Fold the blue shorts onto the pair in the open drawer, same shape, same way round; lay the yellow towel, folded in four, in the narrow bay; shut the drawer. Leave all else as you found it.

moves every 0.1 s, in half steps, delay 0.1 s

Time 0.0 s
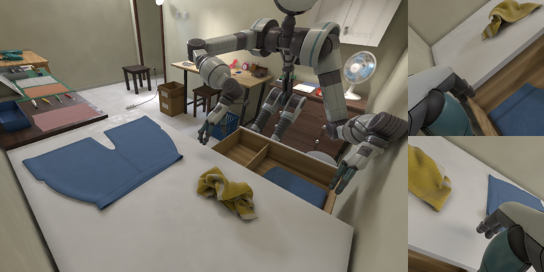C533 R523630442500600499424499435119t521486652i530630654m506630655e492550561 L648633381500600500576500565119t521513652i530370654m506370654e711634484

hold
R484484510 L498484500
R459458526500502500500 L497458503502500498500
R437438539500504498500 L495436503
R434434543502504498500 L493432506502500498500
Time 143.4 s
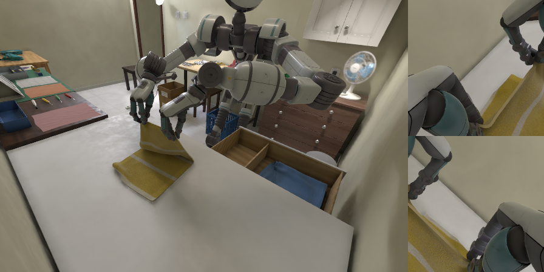C533 R441600421494598484465483408000t521545654i530563655m505560654e414595555 L479600395495600498587505549000t517456655i526438654m506439655e619557420

R480522455509498496500 L483524461503498493500
R480530455511498495500 L484532463505498493500
R480534455513496495500 L486534462505496493500
R480536455514496497500 L486536462502496491500e463498498
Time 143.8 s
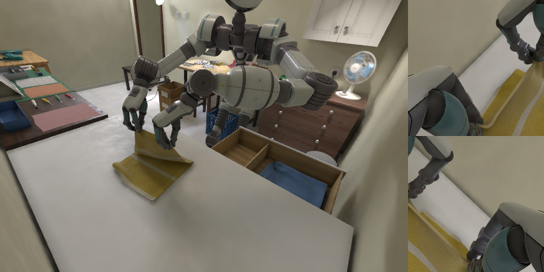C533 R438606412497600492466492406000t521545654i530563655m505560654e416593546 L475606387500600501586499550000t517456655i526438654m506439655e612558419

R480534455514496497500 L486536462504498491500
R480534457513498495500 L486534462505498493500
R480534457511498495500 L487538462505496493500
R483534459511498495500 L488534464502496491500
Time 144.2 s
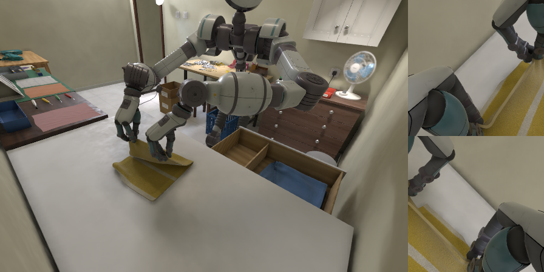C533 R434613404501600502468502405000t521546654i530563655m505560654e420591537 L472613379506600505585493552000t517456655i526438654m506439655e603559419

R488520474508498498500 L493522477501498494500
R494506489
L502500500
hold
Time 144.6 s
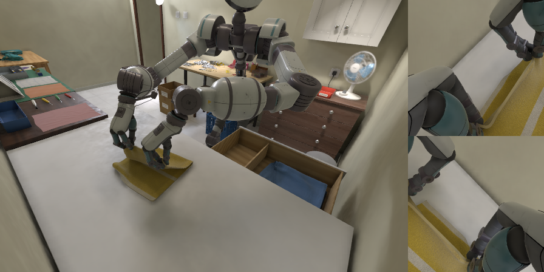C533 R432617399503600507469507405000t521546654i530563655m505560654e422590531 L471617375509599506584489553000t517456655i526438654m506439655e597560419

hold
hold
hold
hold
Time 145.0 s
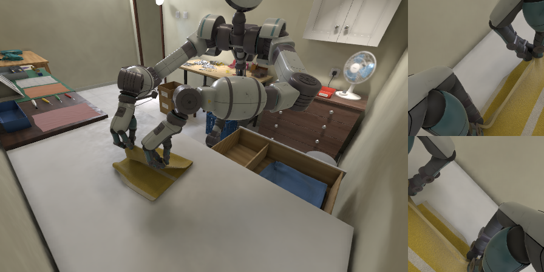C533 R432617399502600507469507405000t521546654i530563655m505560654e422590531 L471617376509599505584490553000t517456655i526438654m506439655e597560420

R494508489502500500500 L498508490502500498500
R487520478506498499500 L491520479
R485528470508498498500 L488530474503500495500
R485528469508498498500 L488530472503498495500
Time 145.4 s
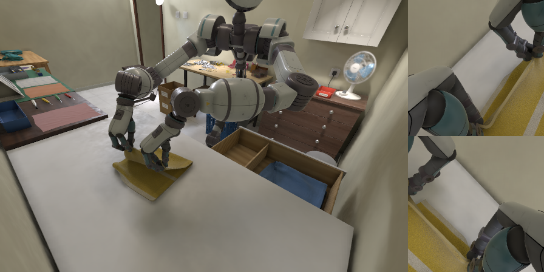C533 R431620397503600509470510405000t521546654i530563655m505560654e424590528 L469619373510599506584488553000t517456655i526438654m506439655e595560420

R483526469506500499500e512486469 L490526474503498495500
R485526470506500499500 L490526475
R486524472506498499500 L490526475501500496500e466500503
R486524472506498499500 L490526474501500496500e462498504
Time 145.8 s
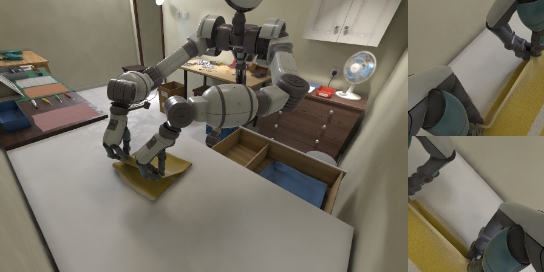C533 R428625391505599514470515406000t521546654i530563655m505560654e427587521 L467625368513599509583485553000t517456655i526438654m506439655e588562421

R484528475504500499500 L490530474501500496500e463502508
R485532477504500499500 L491536479e467508507
R487532480 L492536481502500498500
R488532482502500500500 L492536481502500498500
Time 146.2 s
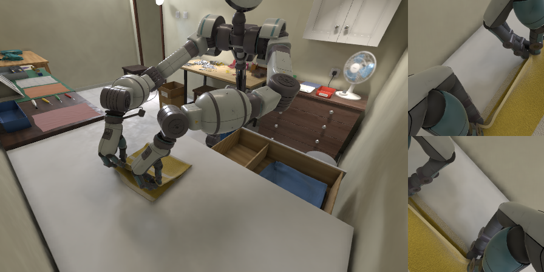C533 R426632386506598518471519406000t521546654i530563655m505560654e431585515 L465632364515598510583482553000t517456655i526438654m506439655e580562422

R488530482502500500500 L491536479501500496500
R488530482 L494532481
R491518488 L495520487
hold
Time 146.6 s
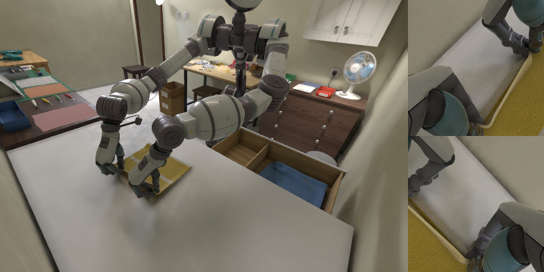C533 R424638382507598520471521407000t521546654i530563655m505560654e435585511 L463639360517598512582479553000t517456655i526438654m506439655e572565425

R498498498500500502500
hold
hold
hold
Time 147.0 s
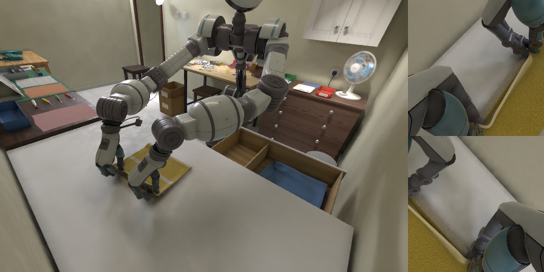C533 R424638382506598520471521407000t521546654i530563655m505560654e436585510 L463639360517598511582479553000t517456655i526438654m506439655e571565425

R496498499498500500500t503527490m501492496 L499500496t507467488i503515494m500508495
R493498497496500501500t502517494i499494497m501501498 L499500496498500502500t506478492i503505498m500500497
R493498497494500501500t501498498i500511500m500515500 L499498494497500505500t504499498i502490500m500486500
R495498497494500501500t500487500i500519500m500520501 L499500494495500505500t502512499i500481500m500480501
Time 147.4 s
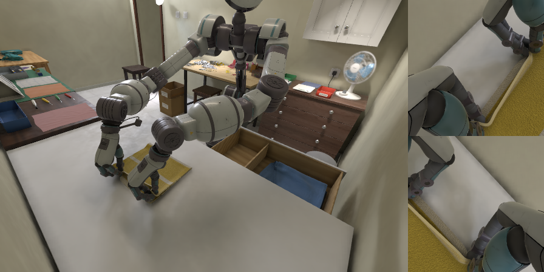C533 R423638382506598518471519406000t521547653i530565655m506563654e435585510 L463639359516598511582481554000t519454654i530435655m506437654e571565425

R497498495494500501500t500483501i500518500m500516500 L499500494497500505500t502516500i500481499m500484500
R499500494494498501500t500487501i500513499m500512500 L497500497497500505500t501514500m500488500
R497500497495498503500t500495500i500504500m500506500 L497500495497500505500t500505500i500495500m500494500
R497500497495500503500 L497502497497500505500
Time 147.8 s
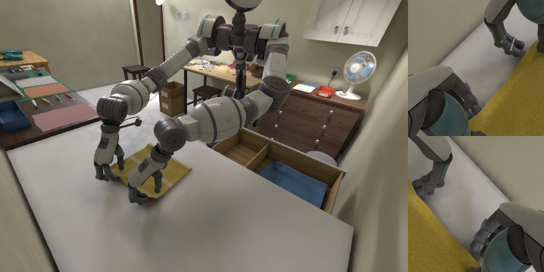C533 R422638381505599514471515405032t521532653i530585654m506583654e435586512 L462639358513599508583485554032t521469653i530415654m506417654e573566425

R499500496494500501500 L497500497497500505500i500501500
R499500496494500501500 L497500497497500505500
R497500497494500501500t500501500 L497500495497500505500
R495500495 L497502495497500505500
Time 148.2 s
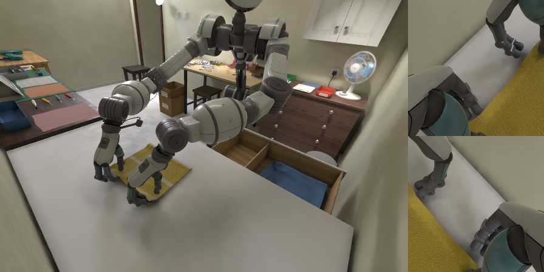C533 R422638380503599510471511405033t521531653i530584655m506585654e434587513 L461639357510599506583489554033t521469653i530416655m506415654e575567425

R495500495496500501500 L497500495497500505500
R497498497494500501500 L497500497497500505500
R500500498
hold
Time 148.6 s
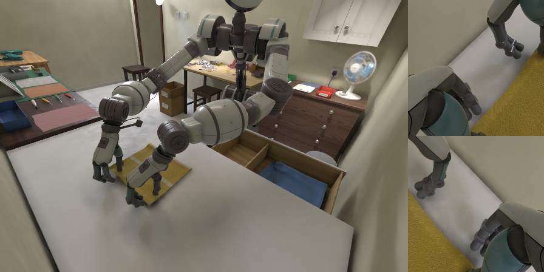C533 R421638379502600507471507405032t521532653i530584655m506585654e434588514 L461639356506600504583493555033t521469653i530416655m506415654e576568425

L500500500
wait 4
L502500500
hold
hold
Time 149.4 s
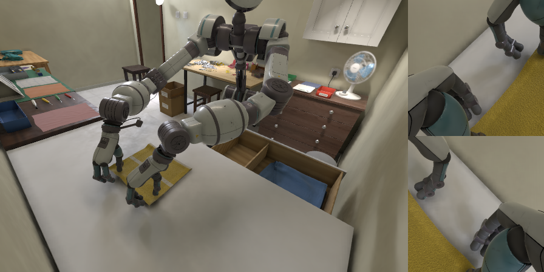C533 R421638379502600507471507405032t521532653i530584655m506585654e434588514 L461639356506600504584493555033t521469653i530416655m506415654e576568425

hold
R501484506496496501500t500498500i500501500m500501500 L504482499497504505500t500501500i500498500m500499500
R503466514492492502500t500495500i500505500m500505500 L508466498495506507500t500505500i500495500m500495500
R502456518490490502500t500494500i500506500m500506500 L514454497495508507500t500506500i500494500m500494500
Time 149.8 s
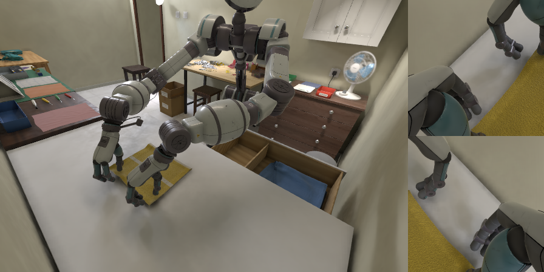C533 R421636379502600505473505404034t521531653i530585655m506585655e433588515 L461637355504600503585495553034t521469653i530415655m506415654e578568424

R507458521492490502500t500495500 L513454501495508507500
R513460542494484501500e463502547 L530458506497510505500e556486486
R528462563498478500500e455504563 L548462514500510502500e571484486
R534464579500474500500 L561460517500512502500e577486489
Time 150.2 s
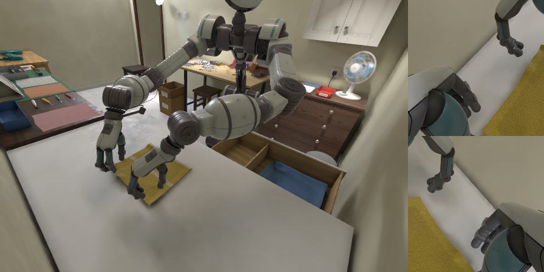C533 R423627386499600499482499402045t521526653i530590655m505591655e427589523 L466629356501600499588500548045t521474653i530410655m506409654e587566422

R537462582502472498500 L562456521500512502500e574488492
R535460582502472498500 L562458521502512500500e571486495
R534464581503474497500 L562462519502512500500e567486496
R534464579503474497500 L559462518502512500500
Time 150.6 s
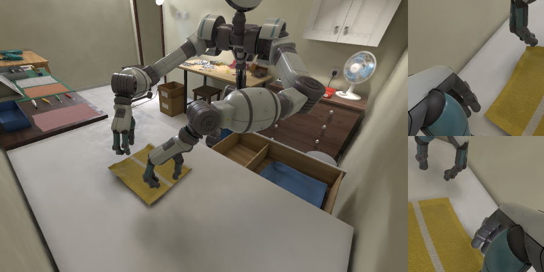C533 R431619403499600499501499400045t521525653i530590655m505591655e418590538 L479620360500600499592501540045t521475653i530410655m506409654e603563420

R536462578502472498500 L561460517502512500500
R537464582502472498500 L562460519502512500500
R536462580502474498500 L562460521502512500500
R534462581503474497500 L562460521502512500500
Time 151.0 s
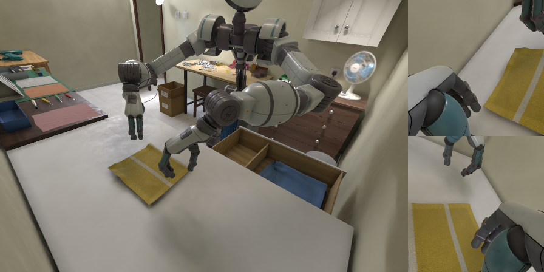C533 R438611419499600499520499402045t521525653i530590655m505591655e412589550 L491612364499600499595501532045t521475653i530410655m506409654e617560420

R533464575503474497500 L557462518502512500500
R521476547 L537476510
R508494519
hold
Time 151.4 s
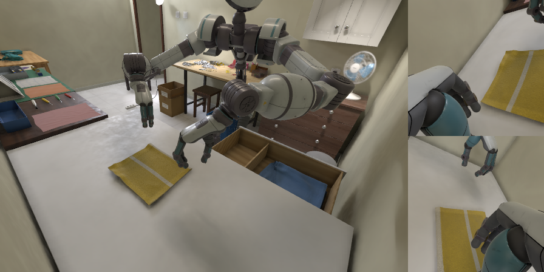C533 R444605432500600499533499406045t521525653i530590655m506591655e408587560 L501605368499600499597501526045t521475653i530410655m506409654e628558422

R497502497502498500500
hold
hold
hold
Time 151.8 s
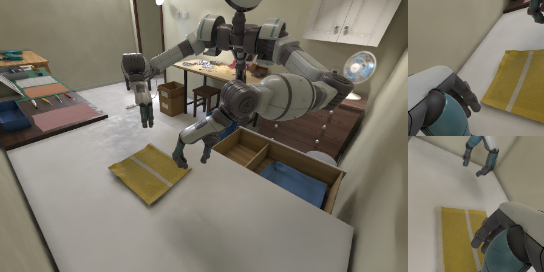C533 R444606431500600500534500406045t521525653i530590655m506591655e408587559 L501605367500600500597500526045t521475653i530410655m506409654e628558422

hold
B502498497
B507492490
B513484480
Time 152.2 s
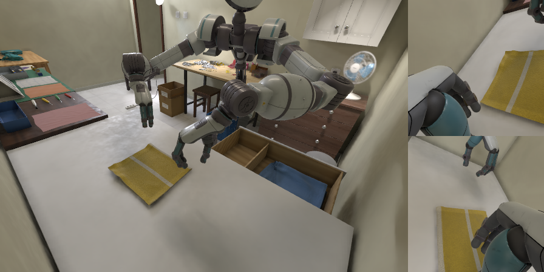C533 R443605432500600500534500406045t521525653i530590655m506591655e407587560 L499605367499600500597501526045t521475653i530410655m506409654e627558421

B519476471
B523470464
B526467460
L498500500500502498500 B526467460
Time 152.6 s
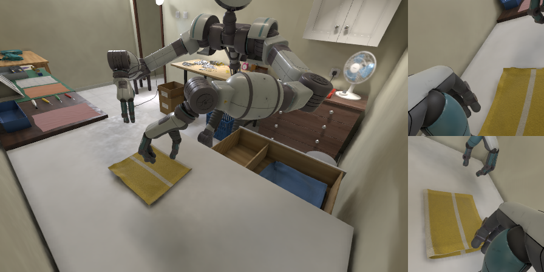C533 R417605441500600500525500403045t521525653i530590655m506591655e395587570 L468606372499600500599501517045t521475653i530410655m506409654e604558415

B523470465
L504498499500500500500 B518476472
L506498501 B512485481
B506494490
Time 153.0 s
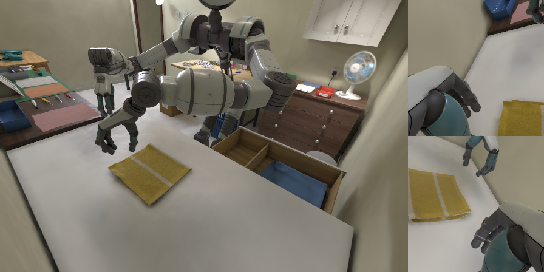C533 R390606454500600500516500401045t521525653i530590655m506591655e380587585 L433606380501600500600499507045t521475653i530409655m506409654e571558410

hold
hold
hold
hold
